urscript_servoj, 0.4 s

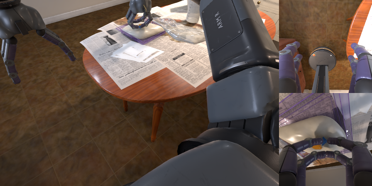R joints -60 141 11 40 -27 59 84, 809 -593 55, 29 -9 -95, 31 95 0, 9, tips 22 -15 156, 22 13 156, -22 7 157, -22 -7 156. L joints 107 18 -93 72 -75 97 -36, 615 -48 159, 0 0 -100, 0 -100 0, 151, tips 22 88 176, 22 -88 176, -22 -88 176, -22 88 176. Torso joints 404. Camera 111 -49 472, 51 -41 -76, -62 -78 0
servoj([-1.0545, 2.4570, 0.1935, 0.7051, -0.4730, 1.0371, 1.4620]) # right
rq_move(239) # right
set_thumb([0.022, -0.015, 0.156]) # right
set_index([0.022, 0.013, 0.156]) # right
set_middle([-0.022, 0.007, 0.157]) # right
set_ring([-0.022, -0.007, 0.156]) # right
servoj([1.8707, 0.3170, -1.6266, 1.2538, -1.3117, 1.6951, -0.6260]) # left
rq_move(0) # left
set_thumb([0.022, 0.088, 0.176]) # left
set_index([0.022, -0.088, 0.176]) # left
set_middle([-0.022, -0.088, 0.176]) # left
set_ring([-0.022, 0.088, 0.176]) # left
set_torso([0.404])

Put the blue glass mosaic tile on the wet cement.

servoj([-1.0532, 2.4583, 0.1901, 0.7143, -0.4766, 1.0192, 1.4715]) # right
rq_move(255) # right
set_thumb([0.022, -0.010, 0.153]) # right
set_index([0.022, 0.005, 0.152]) # right
set_middle([-0.022, -0.001, 0.152]) # right
set_ring([-0.022, 0.001, 0.151]) # right
servoj([1.8703, 0.3165, -1.6267, 1.2527, -1.3115, 1.6954, -0.6264]) # left
